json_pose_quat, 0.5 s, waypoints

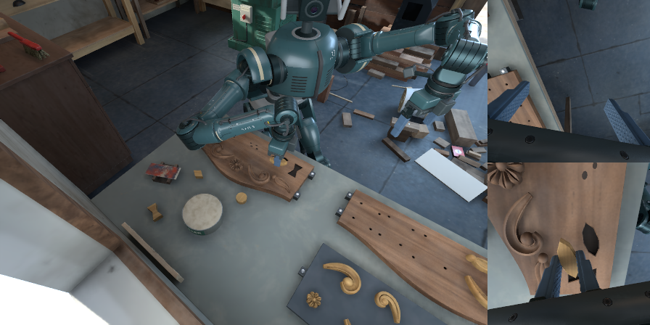R 352 -247 69, -1 0 -100, -67 74 1, 22. L 480 103 201, 0 0 -100, 0 100 0, 110. Base. Camera 771 -518 697, -57 20 -79, 37 93 -3
{"right": {"position": [0.352, -0.247, 0.069], "rotation": [0.005, 0.360, -0.933, -0.001], "gripper": 0.022}, "left": {"position": [0.480, 0.103, 0.201], "rotation": [0.000, 0.000, -1.000, 0.000], "gripper": 0.110}, "base": [0.000, 0.000, 0.000]}

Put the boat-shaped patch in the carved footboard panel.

{"right": {"position": [0.324, -0.220, 0.050], "rotation": [0.005, 0.345, -0.938, 0.000], "gripper": 0.001}}
